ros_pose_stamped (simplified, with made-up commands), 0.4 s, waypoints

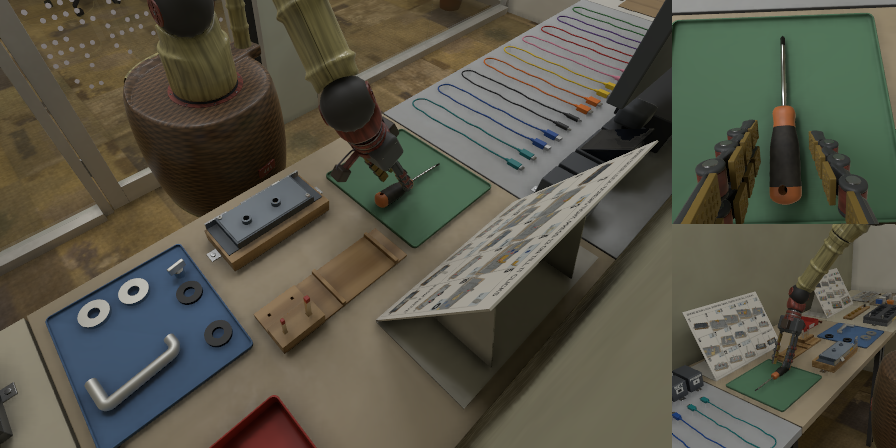R 555 44 886, 11 49 -87, 98 -21 1, 46. Base. Camera 826 -517 1479, -39 50 -77, 80 60 -1
pose: {position: {x: 0.5550, y: 0.0438, z: 0.8856}, orientation: {x: -0.750, y: -0.609, z: -0.204, w: 0.161}}
gripper: {position: 0.0464}
base: {forward: 0.0000, left: 0.0000, turn_left: 0.000}

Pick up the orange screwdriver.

pose: {position: {x: 0.5549, y: 0.0396, z: 0.8702}, orientation: {x: -0.750, y: -0.609, z: -0.204, w: 0.161}}
base: {forward: -0.0001, left: 0.0000, turn_left: 0.000}
